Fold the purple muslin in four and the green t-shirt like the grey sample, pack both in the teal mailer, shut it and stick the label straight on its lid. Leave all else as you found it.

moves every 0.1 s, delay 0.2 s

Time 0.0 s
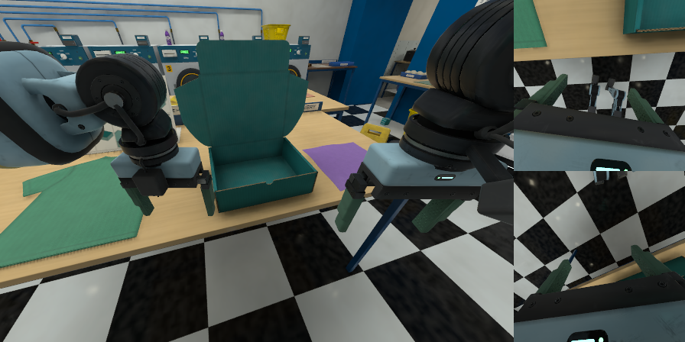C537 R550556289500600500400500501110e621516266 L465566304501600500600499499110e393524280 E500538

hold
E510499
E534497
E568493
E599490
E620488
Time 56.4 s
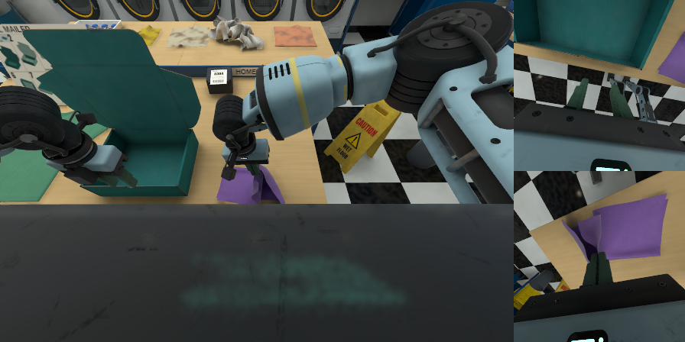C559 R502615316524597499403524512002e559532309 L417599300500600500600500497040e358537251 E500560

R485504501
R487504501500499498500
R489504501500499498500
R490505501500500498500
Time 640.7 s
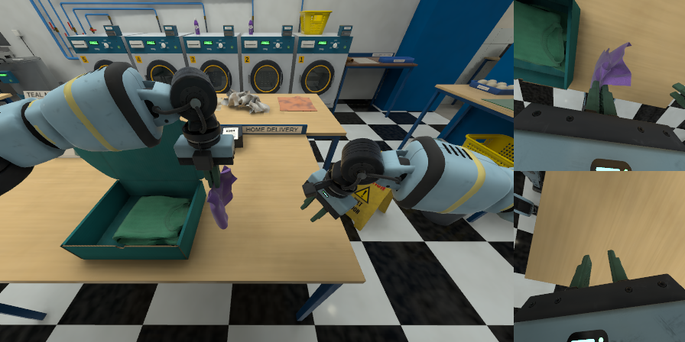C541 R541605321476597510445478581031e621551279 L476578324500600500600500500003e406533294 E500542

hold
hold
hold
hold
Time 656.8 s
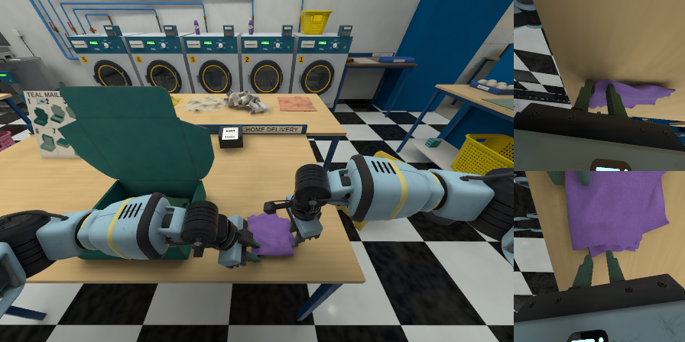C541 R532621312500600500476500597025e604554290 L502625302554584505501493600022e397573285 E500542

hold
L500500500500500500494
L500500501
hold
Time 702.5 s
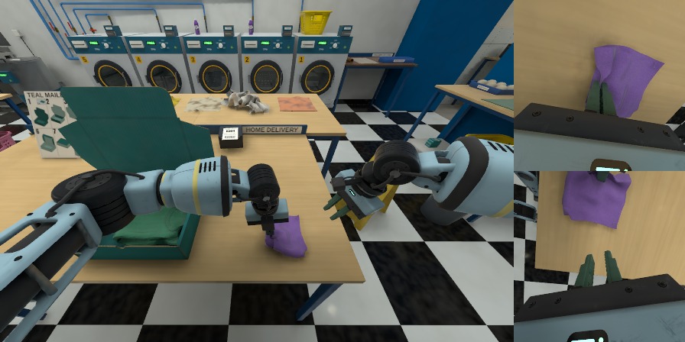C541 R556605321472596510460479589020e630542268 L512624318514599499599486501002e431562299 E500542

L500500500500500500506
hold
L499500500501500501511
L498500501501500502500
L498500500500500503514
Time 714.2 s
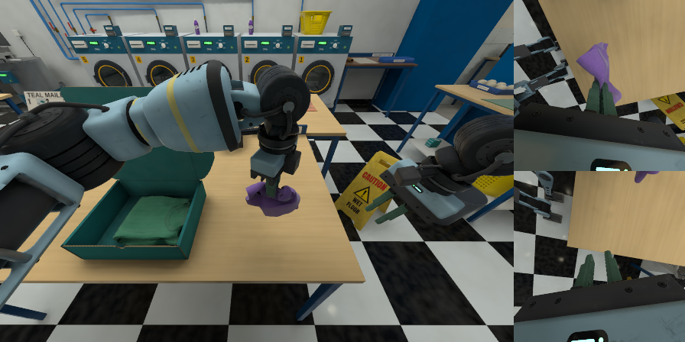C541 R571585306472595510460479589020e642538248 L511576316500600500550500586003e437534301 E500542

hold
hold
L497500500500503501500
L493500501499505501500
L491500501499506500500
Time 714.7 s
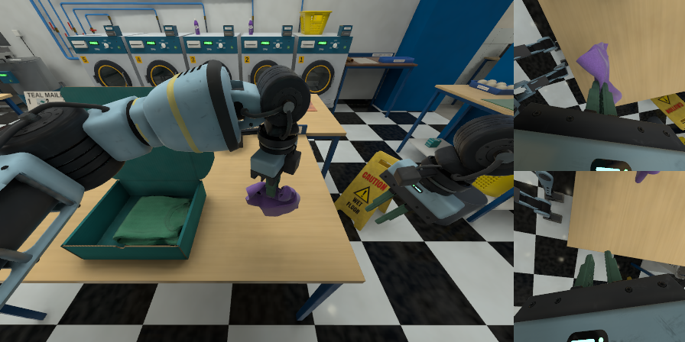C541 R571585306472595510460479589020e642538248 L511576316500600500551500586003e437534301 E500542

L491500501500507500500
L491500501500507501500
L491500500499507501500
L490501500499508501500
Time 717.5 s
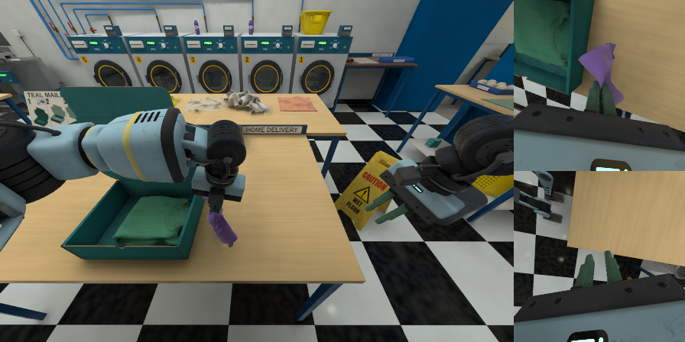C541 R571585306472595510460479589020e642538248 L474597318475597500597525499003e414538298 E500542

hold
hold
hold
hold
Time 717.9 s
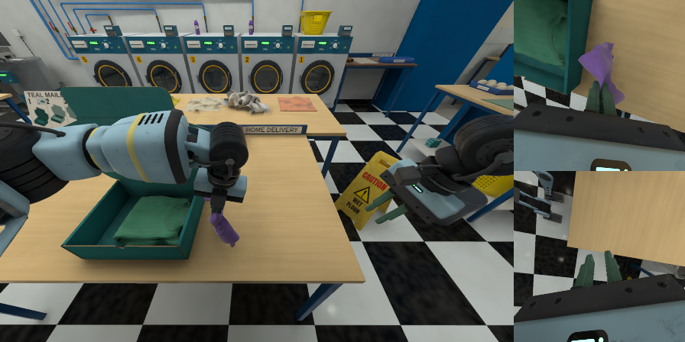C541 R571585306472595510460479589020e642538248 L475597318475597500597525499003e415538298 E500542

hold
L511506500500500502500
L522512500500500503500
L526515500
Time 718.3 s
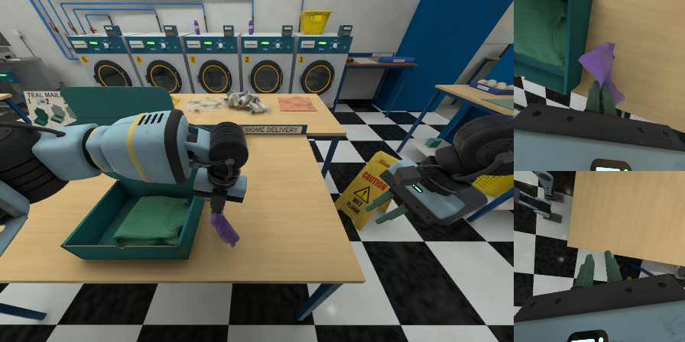C541 R571585306472595510460479589020e642538248 L475597318475597500597525500003e415538298 E500542

L524514500500500501500
L523514499500500501500
L524513500
L525513500501501501500
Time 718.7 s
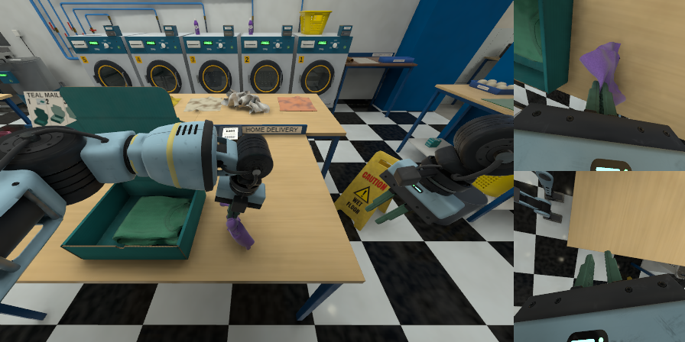C541 R571585306472596510460479589020e642538248 L487604318471596500596529500003e429542301 E500542

L523512500
L521512500
L519512500
L517512499500500500500
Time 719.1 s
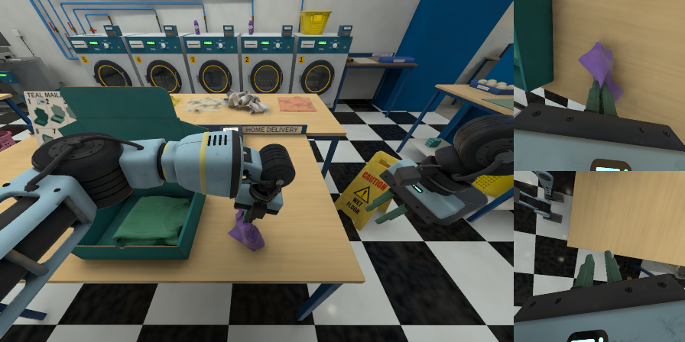C541 R571585306472595510460479589020e642538248 L496609318470595501595530499003e437545302 E500542

L516511500
L515511500
L514510500
L513509500
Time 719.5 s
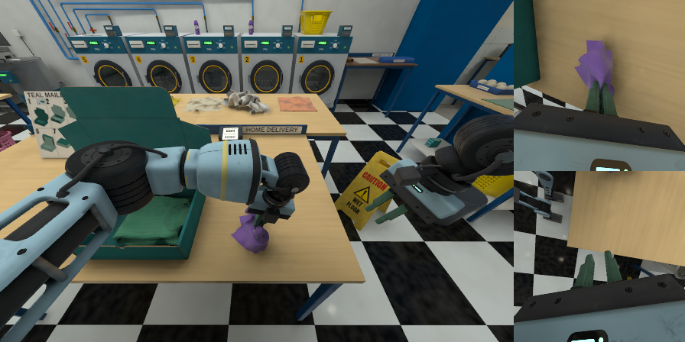C541 R571585306472596510460479589020e642538248 L503614318470595500595530499003e445548301 E500542

L511508500
L510507499500500499500
L509507500
L509507500500500499500
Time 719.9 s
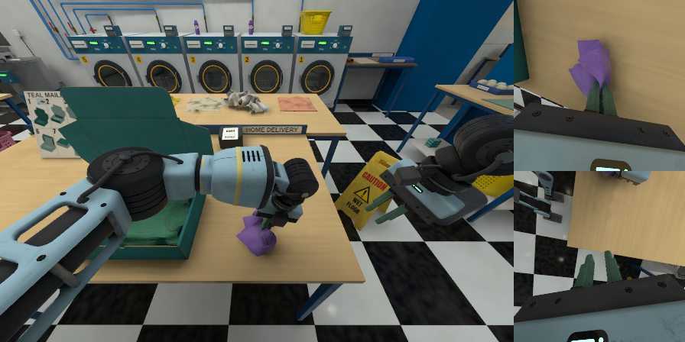C541 R571585306472595510460479589020e642538248 L509618318470595500595530499003e451551300 E500542

L508506500
L507505500500500499500
L506505500
L505505500500500499500
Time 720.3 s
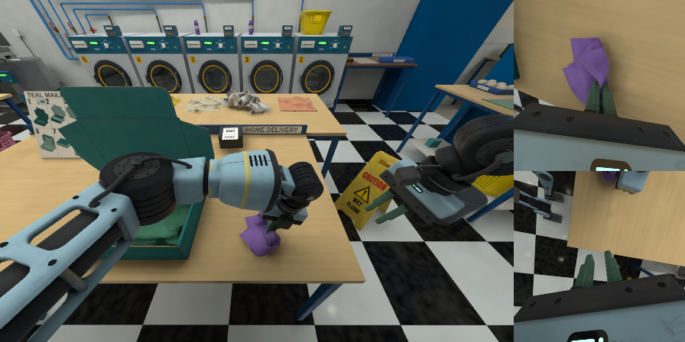C541 R571585306472595510460479589020e642538248 L512621318472596500596528499003e455553300 E500542

L505504500
L505504500
L505504500500500499500
L505504500
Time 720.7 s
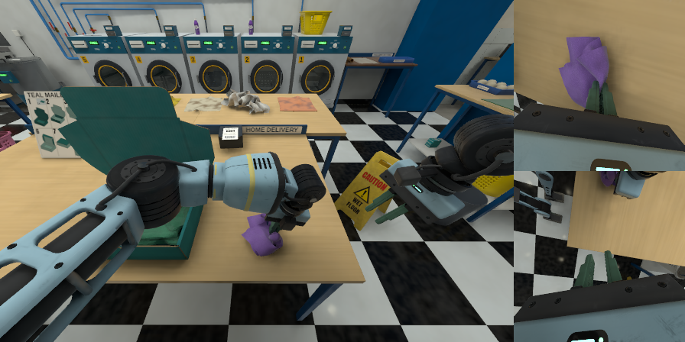C541 R571585306472595510460479589020e642538248 L515623318473596500596527500003e457554299 E500542

L504503500
L502502500
hold
hold
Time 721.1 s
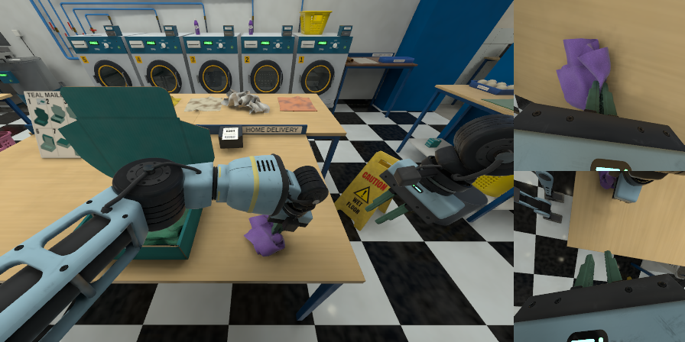C541 R571585306472595510460479589020e642538248 L516624318473596500596527500003e459555298 E500542

hold
L500501499500501498514
L501502499500501496500
L506502500500500495500
L511502500500500494500
L514501500500500493500
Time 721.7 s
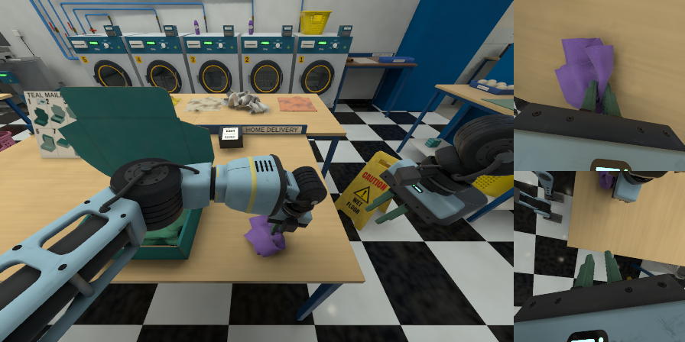C541 R571585306472595510460479589020e642538248 L517624317476597500597524499017e457556299 E500542

L515501500500500493500
L515500500500500493500
L515500500500500493500
L514499500500500493500
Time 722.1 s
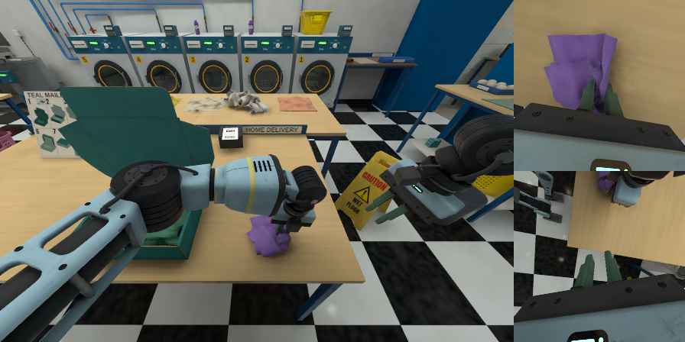C541 R571585306472595510460479589020e642538248 L523625317487599500599513499017e457557298 E500542

L514497500500500493500
L512491500500500494500
L508484500500500495500
L500475505
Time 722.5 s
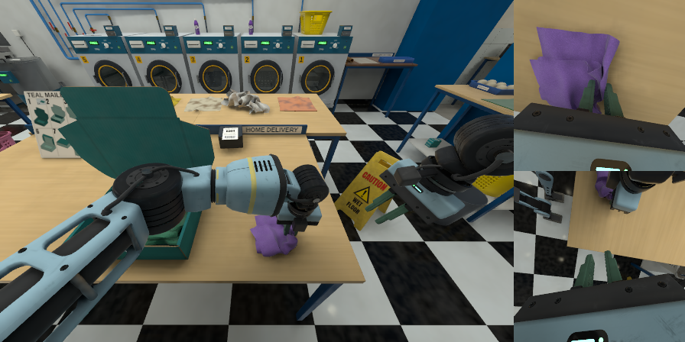C541 R571585306472595510460479589020e642538248 L529624318497600500600503499017e457558298 E500542

L491469510
L481468516
L474471521
L471477523
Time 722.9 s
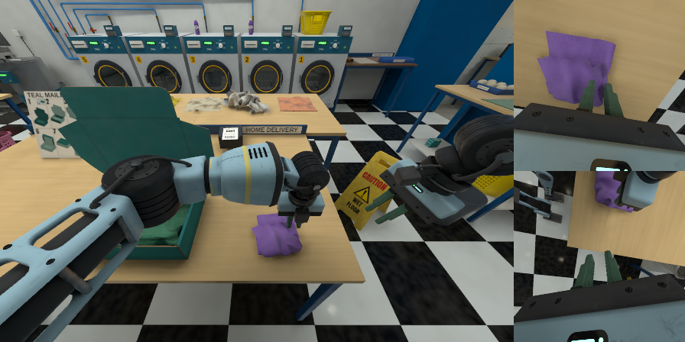C541 R571585306472595510460479589020e642538248 L529614320500600500600500499017e455553300 E500542

L472482522
L476488518
L482492514
L490497507
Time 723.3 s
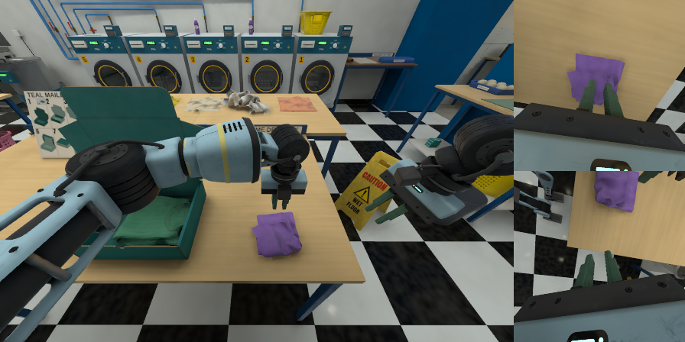C541 R571585306472595510460479589020e642538248 L517604329500600500600500499017e445548301 E500542

hold
hold
hold
L501505496500499500505
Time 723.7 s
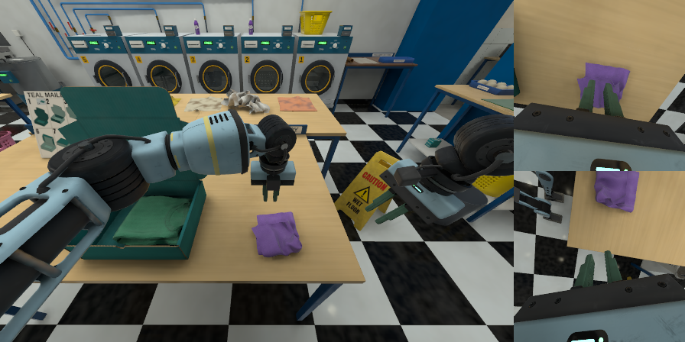C541 R571585306472595510460479589020e642538248 L512602333500600500600500499017e442546302 E500542

L501511492500499500516
L501517486500498500500
L502520483500498500511
L502522482500498500500
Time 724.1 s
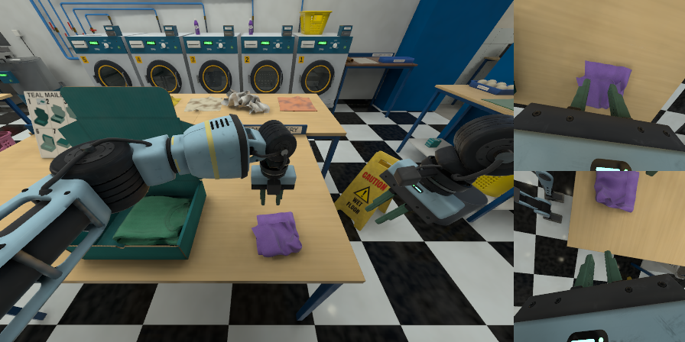C541 R571585306472595510460479589020e642538248 L512606329500600500600500501033e441549301 E500542

L502522482500498500506
L502518485500498500500
L501513489500498500500
L500507494
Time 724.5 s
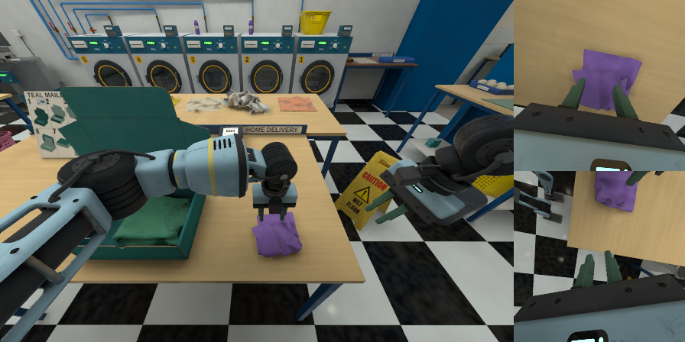C541 R571585306472595510460479589020e642538248 L513614322500600500600500503050e440552301 E500542

hold
L500500500
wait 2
L500503500
L501506499
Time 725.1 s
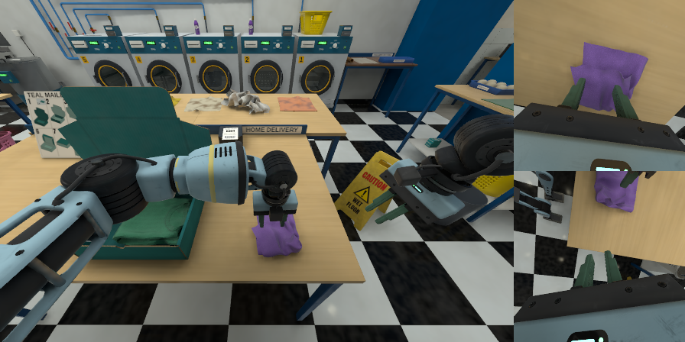C541 R571585306472595510460479589020e642538248 L513617320500600500600500505050e439554301 E500542

L501510498
L501512498
L501514498
L502513498
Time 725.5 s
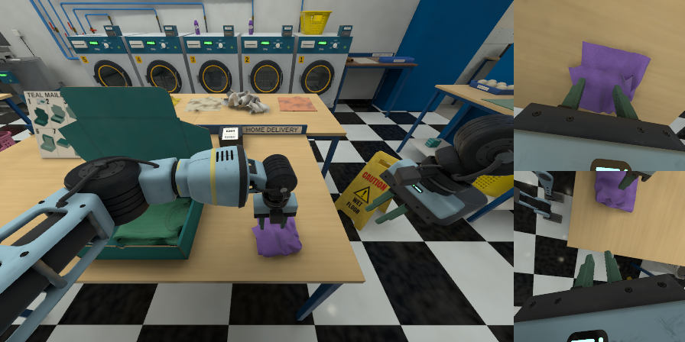C541 R571585306472595510460479589020e642538248 L514620320500600500600500505050e440556301 E500542

L501511498
L501508498
L500504499499500500500
hold
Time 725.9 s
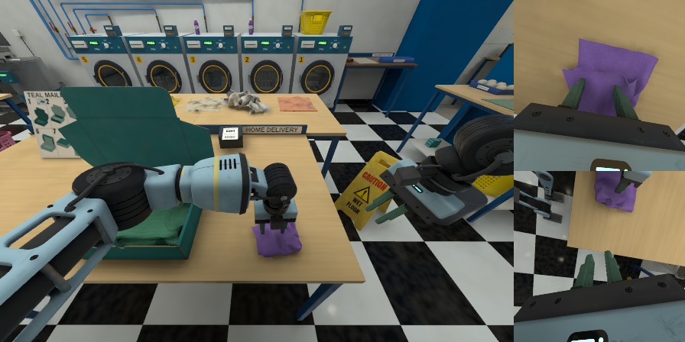C541 R571585306472595510460479589020e642538248 L514625319500600500600500505050e441559300 E500542

hold
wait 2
L500501500
L500502500
hold
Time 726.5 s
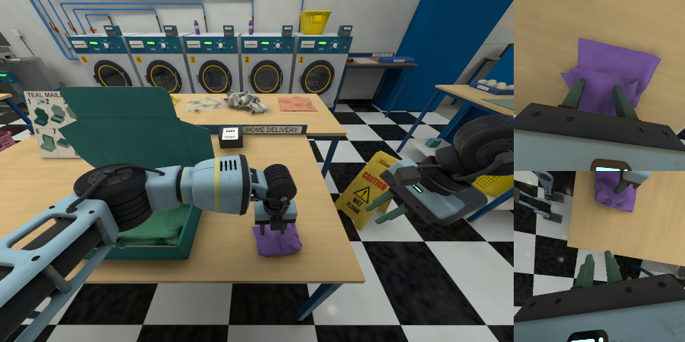C541 R571585306472595510460479589020e642538248 L514626319500600499600500505050e441559300 E500542

L501501500
L501502500
L500502500
hold
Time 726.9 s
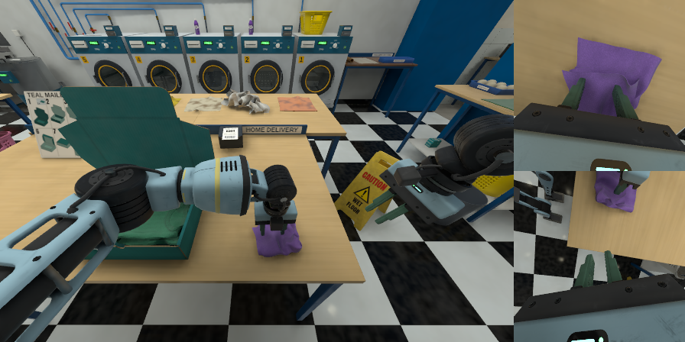C541 R571585306472595510460479589020e642538248 L514626319500600499600500505050e441560300 E500542

L500502501
L501502503
L502501505
L502501506
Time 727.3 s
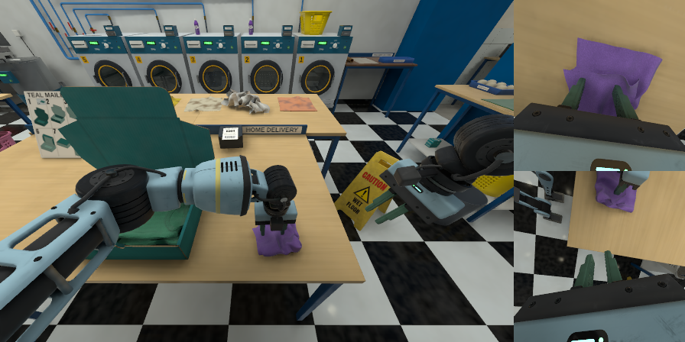C541 R571585306472595510460479589020e642538248 L514627319500600499600500505050e441560300 E500542

L502501507
L502501507
L502501507
L502501507
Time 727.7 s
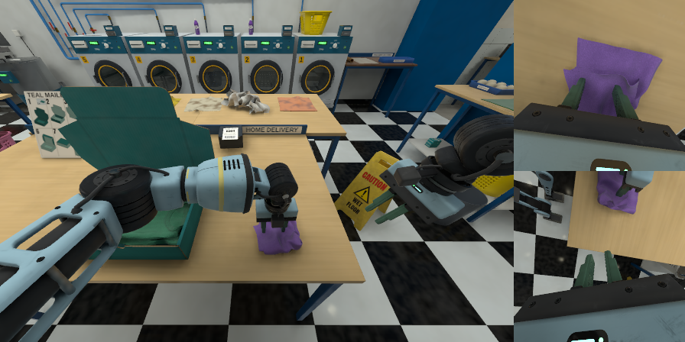C541 R571585306472595510460479589020e642538248 L515627322500600499600500505050e443560300 E500542

L502501506
L502501505
hold
hold
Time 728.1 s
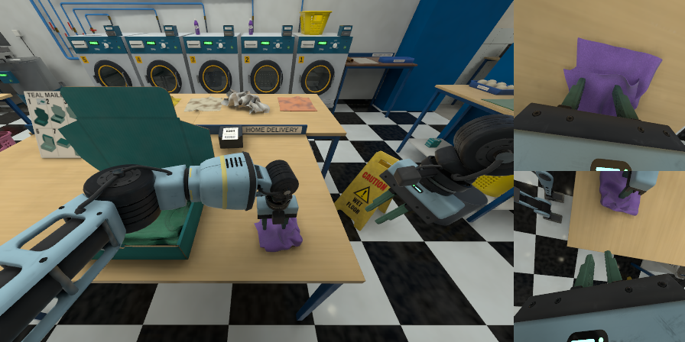C541 R571585306472595510460479589020e642538248 L516627324500600499600500505050e445560300 E500542

L500501501
L500501501501500500497
L500501501501500500490
hold
L500501501500500500509
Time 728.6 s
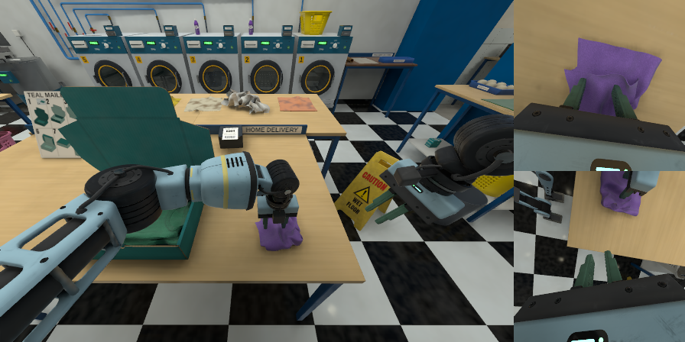C541 R571585306472595510460479589020e642538248 L516627324500600500600500505042e445560300 E500542

hold
hold
hold
hold
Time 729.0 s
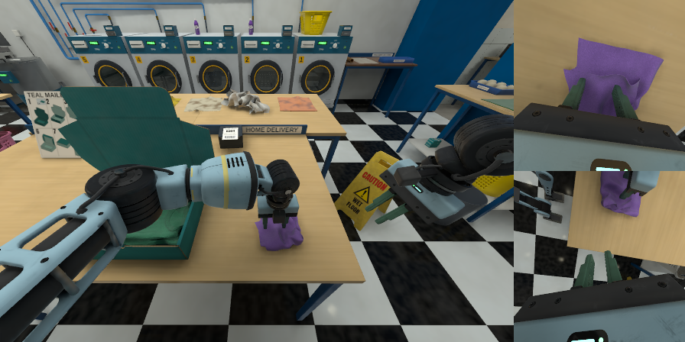C541 R571585306472595510460479589020e642538248 L516627325500600500600500505050e445560300 E500542

L500500500
L500499500
L500497500500499500500
L499496500
L499496501500499500500
L500497501
L501497500500499499500
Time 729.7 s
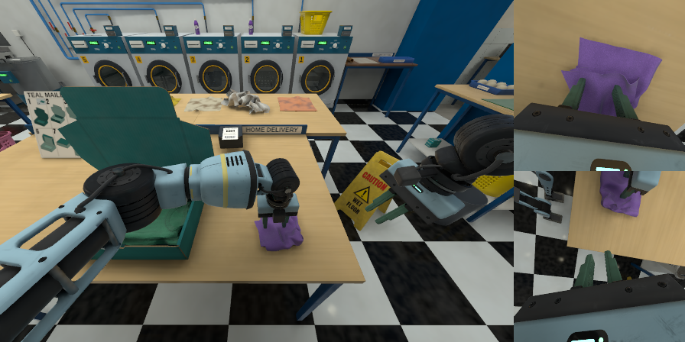C541 R571585306472595510460479589020e642538248 L516625325500600500600500506050e445559300 E500542

L500496500500498499500
L499496500500498500500
L500496500500498500500
L501497500500497500500
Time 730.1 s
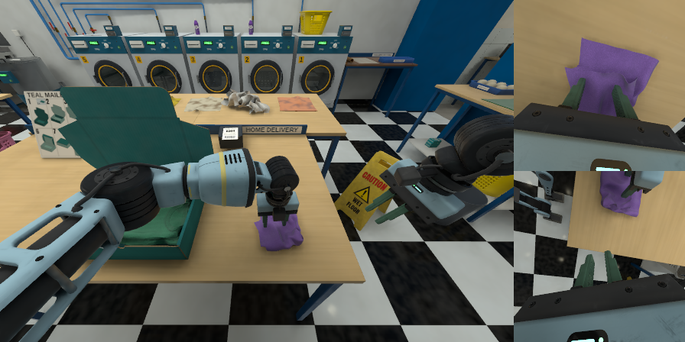C541 R571585306472595510460479589020e642538248 L516624325501600500600499508050e444559300 E500542

L500497501500494500500
L500497501500491500500
L500496501500488500500
L500496501500486500500
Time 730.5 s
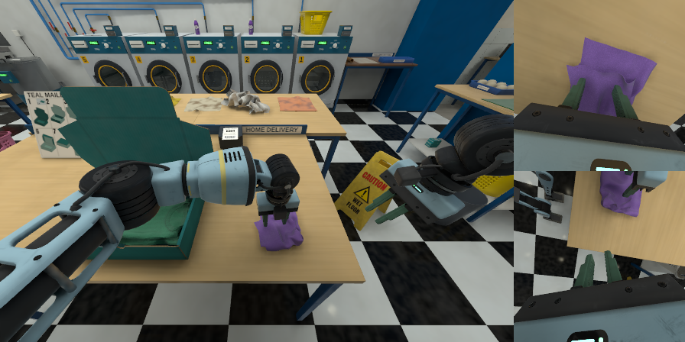C541 R571585306472595510460479589020e642538248 L516622325500600500599500515050e444558300 E500542

L501496501500485500500
L500497501500485500500
L500497502500484500497
L500497502500483500497
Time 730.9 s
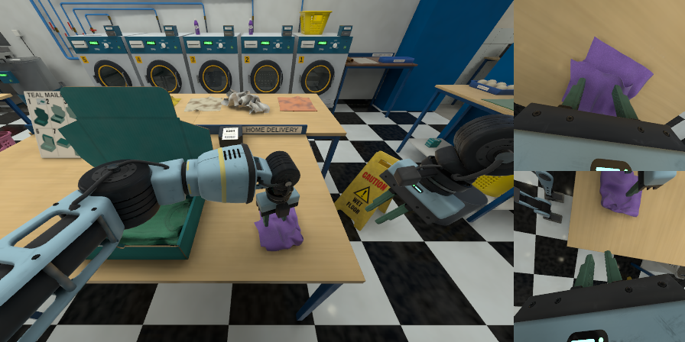C541 R571585306472595510460479589020e642538248 L516620325500600500593500538050e444557300 E500542

L500497502500483500500
L500497502500482500500
L500497503500482500500
L500497502500482500500
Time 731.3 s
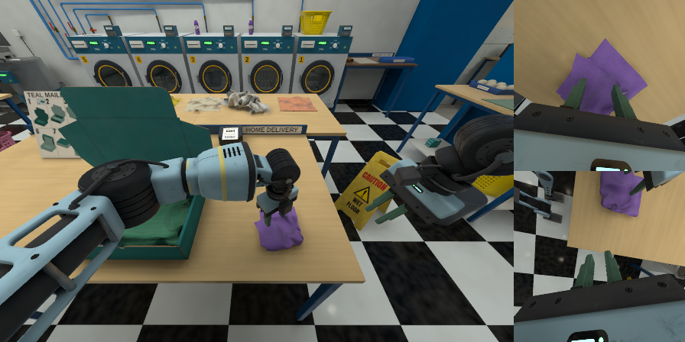C541 R571585306472595510460479589020e642538248 L516619326500600500582500558047e444557300 E500542

L500498502500482500500
L500499502500482500500
L500500502500482500500
L500500502500484500500
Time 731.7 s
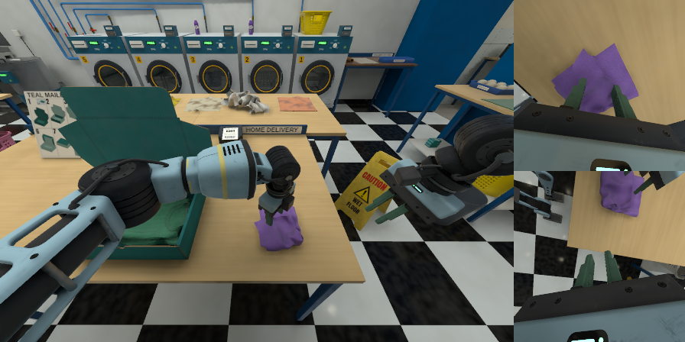C541 R571585306472595510460479589020e642538248 L516618327500600500563500578047e444557301 E500542

L500500501500486500500
L500500501500487500500
L499501501501487500497
L499501502501487500500
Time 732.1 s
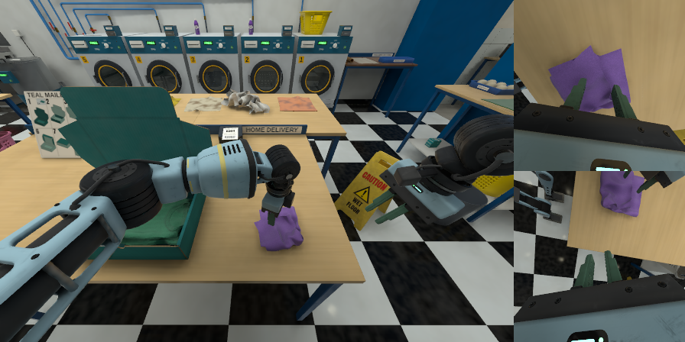C541 R571585306472595510460479589020e642538248 L516618328500600500542500591047e445557300 E500542

L500501502500488500500
L500501501500489500500
L500501501500489500500
L500501501500489500500
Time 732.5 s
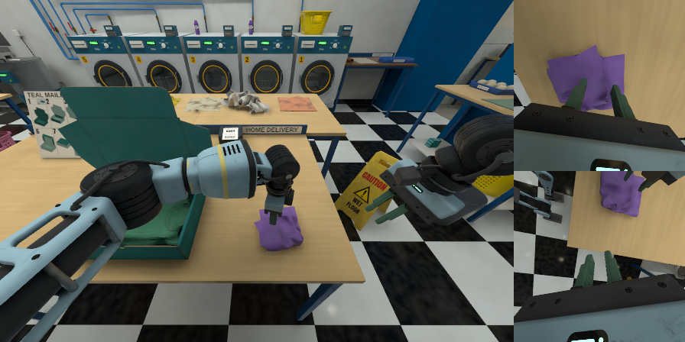C541 R571585306472595510460479589020e642538248 L516618329500600500525500597044e445558300 E500542

L500501501500490500500
L500501500500491500500
L499501500500491500500
L499501501500492500500
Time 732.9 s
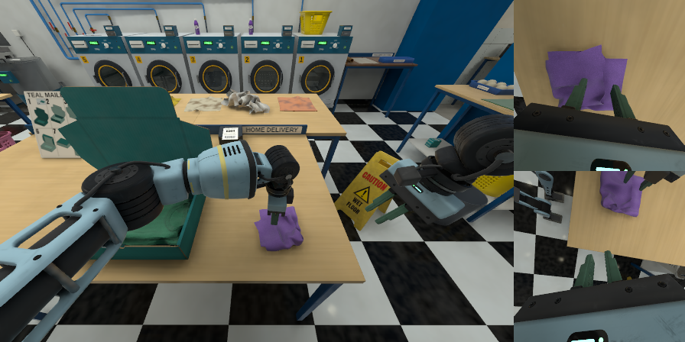C541 R571585306472595510460479589020e642538248 L516619329500600500507500600044e445558300 E500542

L500501501500492500500
L500501501500493500500
L500501500500494500500
L500501500500494500500
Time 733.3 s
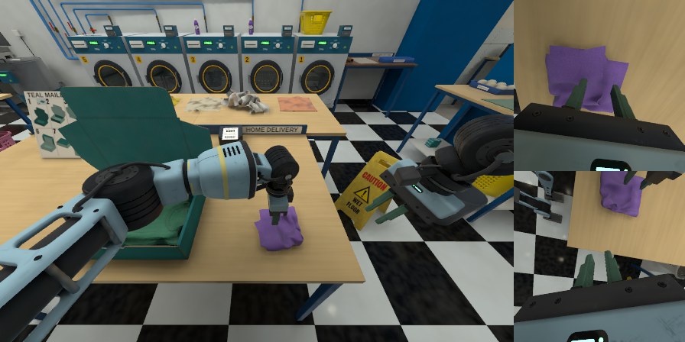C541 R571585306472595510460479589020e642538248 L516620329500600500495500600044e445559300 E500542

L500502501500494500500
L500502501500495500500
L500501500500495500500
L500501500500495500500
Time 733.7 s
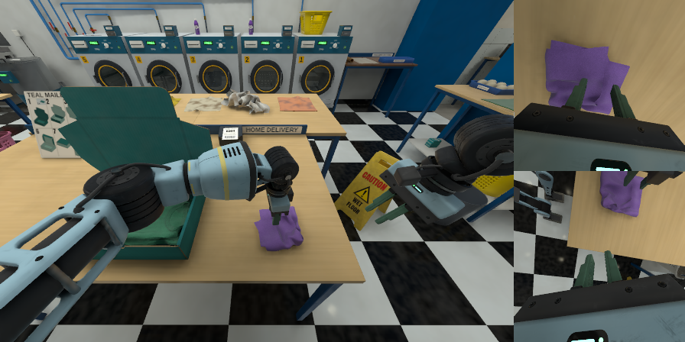C541 R571585306472595510460479589020e642538248 L516620330500600500487500599044e445559300 E500542

L499501500500496500500
L499501500500497500500
hold
hold
